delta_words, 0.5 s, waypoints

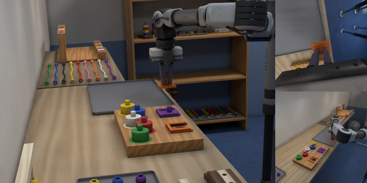R 86 384 1602, 0 100 0, 99 0 16, 15. Base. Camera 481, -1 25 97, 100 5 0

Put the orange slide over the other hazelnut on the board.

R right 52 up 12 near 199 tipright 1 close 7 B500500500
